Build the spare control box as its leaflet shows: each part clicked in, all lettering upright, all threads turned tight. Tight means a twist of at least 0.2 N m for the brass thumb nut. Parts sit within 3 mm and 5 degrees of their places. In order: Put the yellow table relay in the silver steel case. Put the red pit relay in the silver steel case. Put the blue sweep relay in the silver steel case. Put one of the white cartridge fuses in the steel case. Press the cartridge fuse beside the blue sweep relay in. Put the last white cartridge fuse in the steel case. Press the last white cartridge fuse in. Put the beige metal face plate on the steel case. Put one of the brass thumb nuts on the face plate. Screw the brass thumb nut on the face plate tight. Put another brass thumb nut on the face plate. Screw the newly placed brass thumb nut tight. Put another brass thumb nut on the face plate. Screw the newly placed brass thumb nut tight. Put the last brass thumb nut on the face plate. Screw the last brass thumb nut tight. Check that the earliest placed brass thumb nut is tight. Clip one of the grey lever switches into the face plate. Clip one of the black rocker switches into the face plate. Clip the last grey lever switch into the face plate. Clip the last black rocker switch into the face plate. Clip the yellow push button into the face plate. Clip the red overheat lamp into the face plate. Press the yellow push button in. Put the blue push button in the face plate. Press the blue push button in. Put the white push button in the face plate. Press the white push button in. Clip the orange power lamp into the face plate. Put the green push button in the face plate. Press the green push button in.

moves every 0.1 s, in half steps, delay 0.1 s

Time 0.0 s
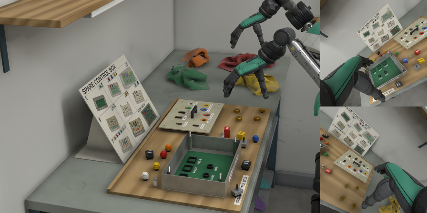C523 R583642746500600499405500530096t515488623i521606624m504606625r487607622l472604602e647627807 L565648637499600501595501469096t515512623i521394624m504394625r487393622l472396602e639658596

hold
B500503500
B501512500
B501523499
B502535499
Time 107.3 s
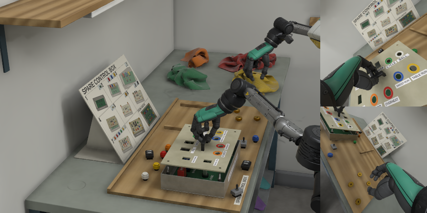C523 R594674747500600500402500482026t515526624i524568625m506567625r490540566l479539560e689653788 L532686636493600504596508473007t515465624i524443626m506442625r490457556l478458551e597654552

L502498500
hold
hold
hold
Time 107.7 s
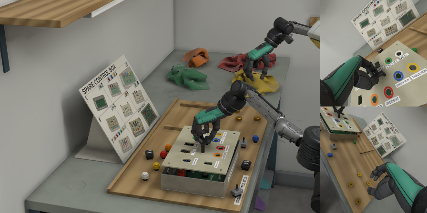C523 R594674747500600500402500482026t515526624i524568625m506567625r490540566l479539560e689653788 L532687636493600504596508473007t516464624i524443626m507443625r490457556l478458551e597654551

hold
L500496500
L500496498500502500500
L500498498500504498500
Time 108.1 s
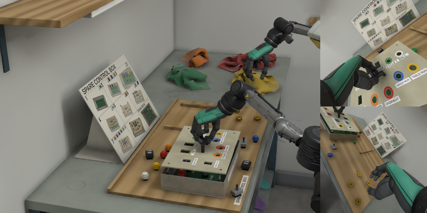C523 R594674747500600500402500482026t515526624i524568625m506567625r490540566l479539560e689653788 L531687636493600504596508473007t516464624i524443626m507443625r490457556l478458551e597654552

L502498500
L502500500
L502500500
L502502500
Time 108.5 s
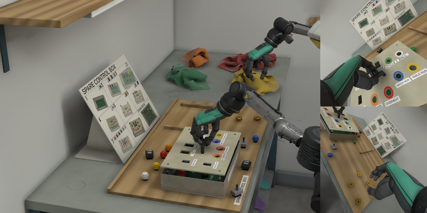C523 R594674747500600500402500482026t515526624i524568625m506567625r490540566l479539560e689653788 L531688635494600503595507471007t516464624i524443626m507443625r490457556l478458551e597654551

L502502500
L502504500
L502504502
L502504502
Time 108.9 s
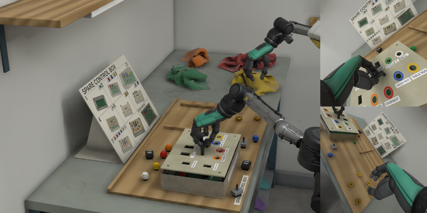C523 R594674747500600500402500482026t515526624i524568625m506567625r490540566l479539560e689653788 L531689635494600503595507471007t516464624i524443626m507443625r490457556l478458551e598655551

hold
hold
hold
L502502500
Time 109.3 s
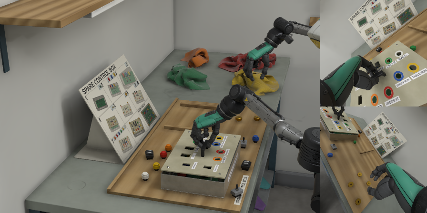C523 R594674747500600500402500482026t515526624i524568625m506567625r490540566l479539560e689653788 L531690636494600503595507471007t516464624i524443626m507443625r490457556l478458551e598655551

L502508500
L502510500
L500508500
L502506500
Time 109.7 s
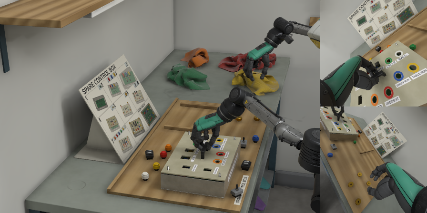C523 R594674747500600500402500482026t515526624i524568625m506567625r490540566l479539560e689653788 L531693635494600503595507471007t516464624i524443626m507443625r490457556l478458551e598655551

L502504500
hold
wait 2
Lt501490497i499506498m499505498
Lt500499500i500500501m500501500
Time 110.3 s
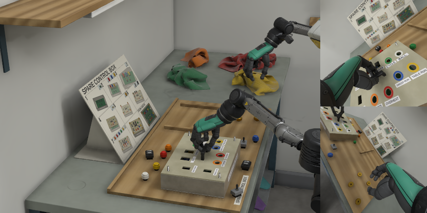C523 R594674747500600500402500482026t515526624i524568625m506567625r490540566l479539560e689653788 L531694635493600503595507471008t516465625i524442626m506442626r490457556l478458551e598656551

Lt500501500i500499500m500499500
L500498500t500502500i500499500m500499500
L500494500i500498499m500498499
L500486500t500503499i500498499m500497499
L500476500t500508500i499492500m500492500r500500503l501502502
L500472500t500509500i499491500m500491500r500501503l500501502
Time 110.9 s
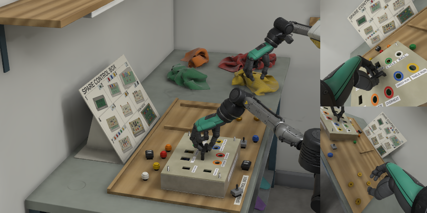C523 R594674747500600500402500482026t515526624i524568625m506567625r490540566l479539560e689653788 L531692636494600503595507471013t516467624i524440626m507439625r490457556l478458551e598655551

L500476500m500494500r500502507l500501504
L500480500r500501504l500501503
L500488500r500501503l501503504
Lr500500502l501501504
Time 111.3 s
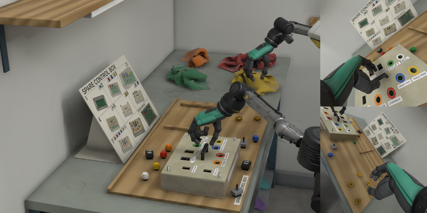C523 R594674747500600500402500482026t515526624i524568625m506567625r490540566l479539560e689653788 L531687636494600504595507471030t515476624i523431626m507431625r490459562l478459555e597655551

hold
Lr500500502l500500502
R500500500t500497500i500503500m500504500 L500498500r500500502
R503512505500494500500t500495500i500504500m500505500 L500488498
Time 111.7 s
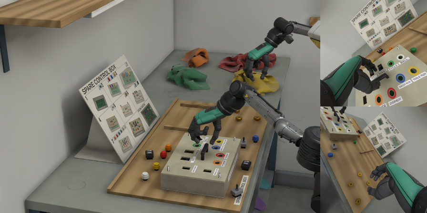C523 R594674747500600500402500482027t515526624i524568625m506567625r490540566l479539560e689653788 L531687636494600503595507471030t515476624i523431626m507431625r490459564l479461559e597654552

R508528511500486500500 L499474496500502500500r500500501
R516552519500472500500 L488460482498512498500
R524574528500460500500 L477450464497526496500
R527590533498454502500 L462456442497540495500
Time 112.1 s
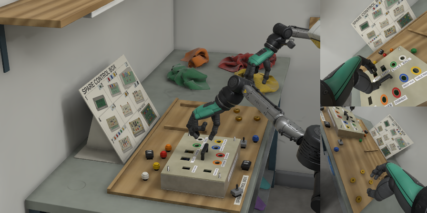C523 R596682750501600500406501467035t515522624i524572626m506572625r490540566l479539560e694653787 L530680633495600503593506465031t515476624i523431626m507431625r490460566l478461559e597654551

R527596535498454502500 L453468428497550495500
R523588532500458500500 L453480430497550496500
R517572525502466500500 L462488442495542497500
R511550514500480500500 L474494462496528499500
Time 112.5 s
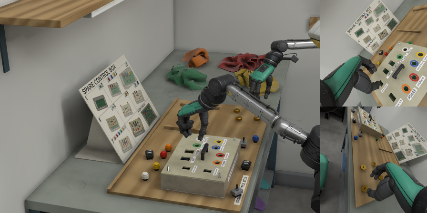C523 R601702757500600499421500439036t515521624i524572626m506572625r490540566l479539560e701653784 L521674619499600502576502435031t515476624i523431626m507431625r490460566l478461559e600653550

R507530507500490500500 L486498478498516498500
L496498491500508500500
R502502500 L499498496
hold
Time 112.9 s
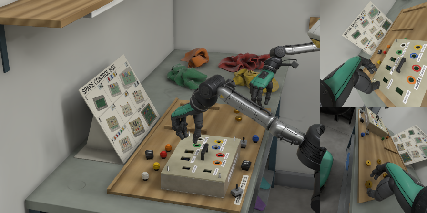C523 R603707759500600500425500434036t515521624i524572626m506572625r490540566l479539560e701654784 L518674615500600501568500427031t515476624i523431626m507431625r490460566l478461559e598653551

L500500500
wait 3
R498498500
hold
R500498500
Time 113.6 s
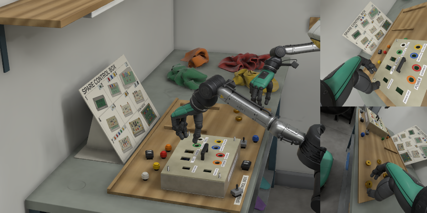C523 R603707759500600500425500434036t515521624i524572626m506572625r490540566l479539560e701654784 L518674615500600501568500427031t515476624i523431626m507431625r490460566l478461559e598653551

hold
hold
R500508500
R500516500e500510502
R500520500 Le500492498
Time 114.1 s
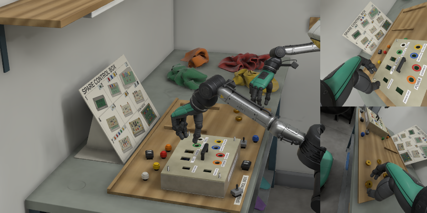C523 R602708759500600500425500434036t515521624i524572626m506572625r490540566l479539560e701654784 L518674614500600501568500427031t515476624i523431626m507431625r490460566l478461559e598653551

R500520500
R502516500
R502512500
hold
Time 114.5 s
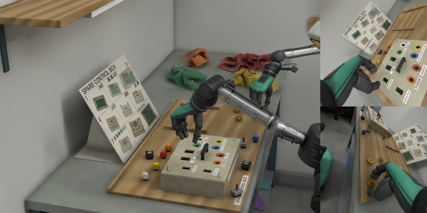C523 R602712759500600500425500434036t515521624i524572626m506572625r490540566l479539560e701655785 L518674615500600501568500427031t515476624i523431626m507431625r490460566l478461559e598652551

hold
hold
Rt500505500i500494500m500496500
hold
Ri499494500m500496500
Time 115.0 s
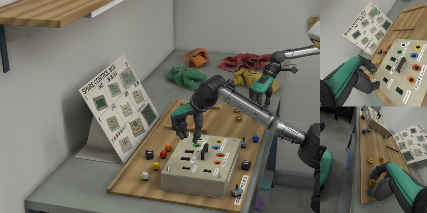C523 R602713759500600500425500434031t515524624i524569626m506570625r490540566l479539560e701655785 L518674615500600501568500427031t515476624i523431626m507431625r490460566l478461559e598652551

Rt500504500i499494500m500496500
Ri500494500m500496500
Rt500503500i500494500m500496500
Rt500499500i500499499m500496500
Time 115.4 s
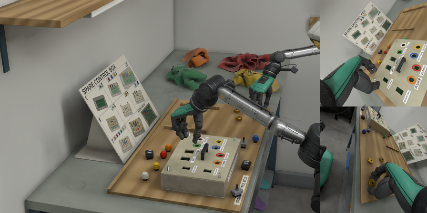C523 R602713759500600500425500434022t515527624i524562626m506565625r490540566l479539560e701655785 L518674615500600501568500427031t515476624i523431626m507431625r490460566l478461559e598652551

Rm500496500
Rm500495500
Rt501503500i500498500m500500499
Rt501509499i500496500m500499499r500500499l500500499
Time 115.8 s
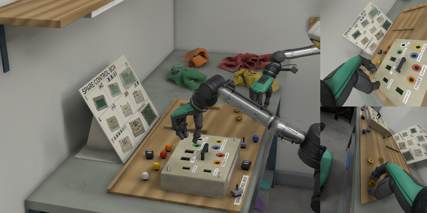C523 R602713759500600500425500434021t515525624i524562625m506561626r490540566l479539560e701655785 L518674615500600501568500427031t515476624i523431626m507431625r490460566l478461559e598652551

Rt501513497i499495499m500497498r500500497l501500497
R500494498t500511497
R499482494500498500500t500507498m500497499r500500497l501501497
R489468478500490500500m500496499r500500497l501500497
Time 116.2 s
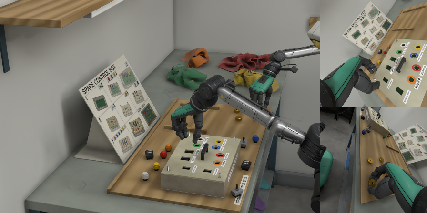C523 R602712758500600500425500434019t515528624i524561625m506562625r490540563l479539557e701655785 L518674615500600501568500427031t515476624i523431626m507431625r490460566l478461559e598652551

R478458449500478500500l500500498
R469458425500468500500r500500497l500500498
R461464408500462500500
R458468400500460500500r500501498l500501498
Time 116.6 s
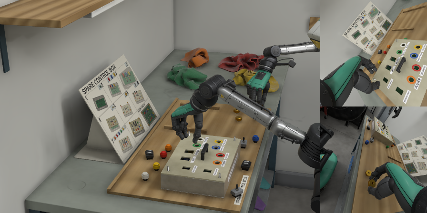C523 R597704746500600500439500421019t514528624i524561625m506562625r491540560l479540554e693656787 L518674615500600500568500427031t515476624i523431626m507431625r490460566l478461559e598652551

R457470396500458500500
R457474396500458500500
R457478394498458500500t501508498r499501498l500501499e375502484
R457478394498458502500t501509498e376496472
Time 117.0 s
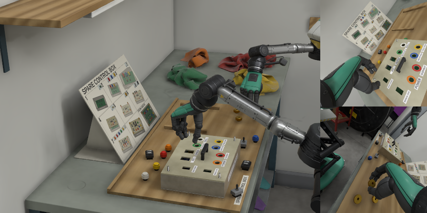C523 R587698724501600500467501406019t514528624i524561625m506562625r491541558l479540553e667659789 L518674615500600500568500427031t515476624i523431626m507431625r490460566l478461559e598652551

R457480396500458502500t502510498i499495499m499495498l500501499e375498457
R457480396500458500500t502511497i499494498r500501499l500501499e377498445
R457482394498456500500e382498432
R457484394498456502500m500495498r500501499e390496420
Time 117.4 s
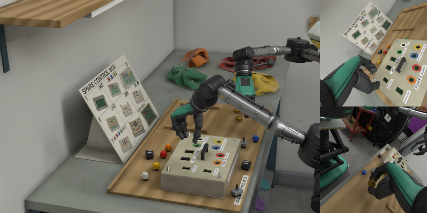C523 R577694702501600501498501400018t515528624i523561625m506562625r490542556l478542551e640658781 L518674615500600500568500427031t515476624i523431626m507431625r490460566l478461559e598652551

R457484394500458502500t501510498e398494408
R459486394500458500500e406494396
R459486394500458500500e416490386
R461490404500462502500e432490385
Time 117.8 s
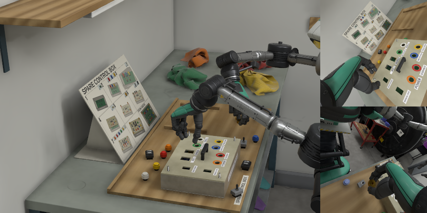C523 R567690679501600500531500405018t515528624i523560625m506562625r490543556l478542551e617657761 L518674615500600500568500427031t515476624i523431626m507431625r490460566l478461559e598652551

R468494419498468502500e454492399
R478496441498476502500
R487504466500484502500
R493506483
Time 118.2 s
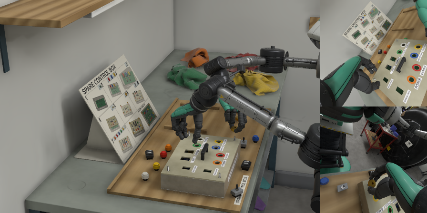C523 R561689663500600500551500414018t515528624i523560625m506562625r490543556l478542551e605655739 L518674614500600501568500427031t515476624i523431626m507431625r490460566l478461559e598652551

Rt500507498i500497499m500497499
hold
hold
R504502501
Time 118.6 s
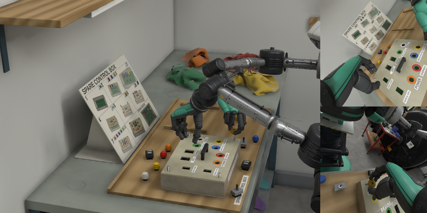C523 R560690662500600500552500415019t514528624i524561625m506562625r490543556l478542551e604655736 L518674615500600501568500427031t515476624i523431626m507431625r490460566l478461559e598652551

R504506501
R504510501
R502510502
R500508502500498498500
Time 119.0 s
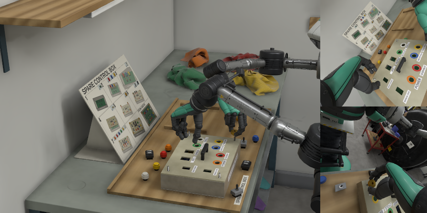C523 R561692662500600500552500415019t514528624i524561625m506562625r490543556l478542551e604656737 L518674615500600501568500427031t515476624i523431626m507431625r490460566l478461559e598652551

R500506500
R502508500500500500500
R502508500
R500510500
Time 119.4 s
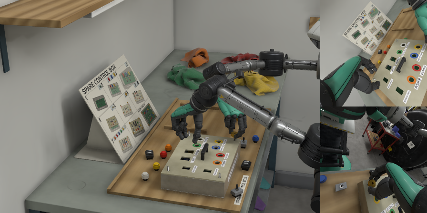C523 R561694662500600500553500415019t514528624i524561625m506562625r490543556l478542551e604657737 L518674614500600501568500427031t515476624i523431626m507431625r490460566l478461559e598652551

R500510500
R500510500
R500506502
hold
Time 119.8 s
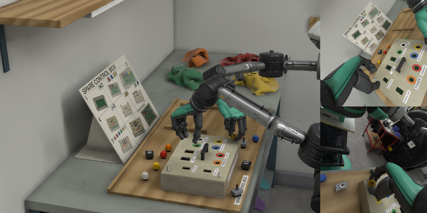C523 R561696662500600500553500415019t514528624i524561625m506562625r490543556l478542551e604658737 L518674614500600501568500427031t515476624i523431626m507431625r490460566l478461559e598652551

R500500500
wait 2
Rt501505499m500497499
Rt500502500i500499500m500499500
Rt500499500i500501500m500501500
Rt500499500i500502500
Rt500498500i500502500m500502500
Rt500498500i500503500m500503500
Rt500495500i500507500m500507500r500499502l500499501
Ri500507500r500497503l500500503
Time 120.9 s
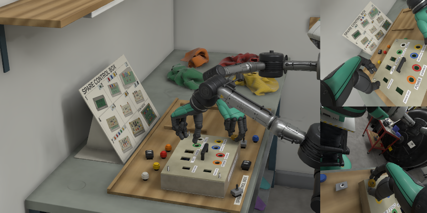C523 R561696662500600500552500415025t514525624i524564625m506566626r490543556l478542551e604659737 L518674615500600501568500427031t515476624i523431626m507431625r490460566l478461559e598652551

Rt501498500r500498505l500499504
Rl501498506
R504500499i499501500r500500503
R517502493r500500502l500500502
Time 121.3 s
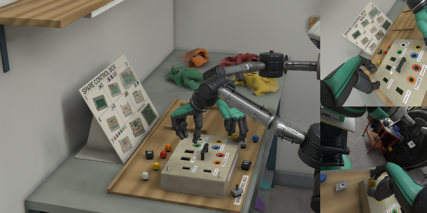C523 R561696662500600500552500415034t515522624i524571625m506571626r490540561l478540557e604659737 L518674615500600501568500427031t515476624i523431626m507431625r490460566l478461559e598652551

R529504484r500500502l500500502
R531502482r500500502e502498510
R526500478r500500502
R517500470t500508500r500500502l501499501
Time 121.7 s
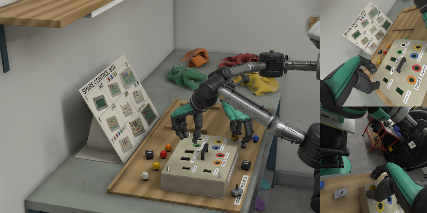C523 R566697659500600500552500415041t515516625i523571625m506571626r490540564l478540559e605659739 L518674615500600500568500427031t515476624i523431626m507431625r490460566l478461559e598652551

R504498467t499510499r500500502
R488500470t495511499
R475500476t492510498
R467500490t488506499
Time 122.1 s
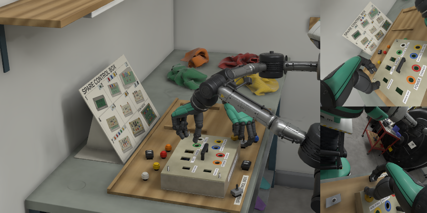C523 R566697654501600500552500415031t523526624i523571625m506571626r490540566l479539560e604659735 L518673615500600500568500427031t515476624i523431626m507431625r490460566l478461559e598652551

R469500506t490499500
R475502519t493495501
R487500527t496493501
R502498528t501494501
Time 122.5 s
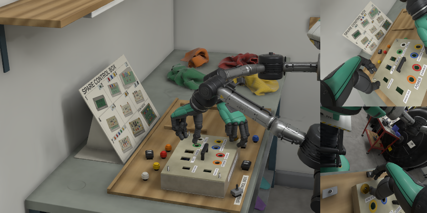C523 R560697655500600500552500415028t510528623i523571625m506571626r490540566l479539560e603659731 L518674614500600501568500427031t515476624i523431626m507431625r490460566l478461559e598652551

R515498526t504494501e508496531
R524500518t507496501
R530500508t509498501
R529500494t510502500
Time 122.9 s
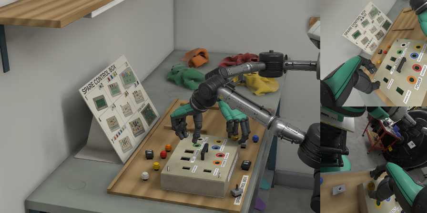C523 R563697660500600500553500415039t509517625i523571625m506571626r490540566l479539560e604658737 L518674614500600501568500427031t515476624i523431626m507431625r490460566l478461559e598652551

R525498481t508506499
R515500471t505508499
R506500466t501510499
R490498471t497510499
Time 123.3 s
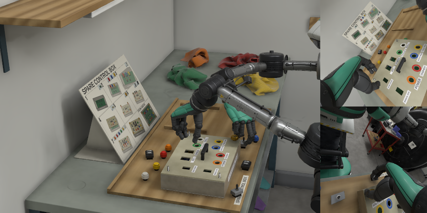C523 R567697657500600500552500415039t522517625i523571625m506571626r490540566l479539560e605659738 L518674615500600500568500427031t515476624i523431626m507431625r490460566l478461559e598652551

R477498478t494508499
R470500492t492503500
R468502504t490498501
R475502519t491494501
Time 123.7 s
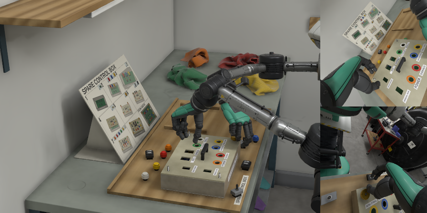C523 R563697653500600500552500415024t520532623i523571625m506571626r490540566l479539560e603659732 L518674614500600501568500427031t515476624i523431626m507431625r490460566l478461559e599652551

R485502527t493490501
R498502531t497488502e505496526
R512502528t500487502
R522500520t504490502
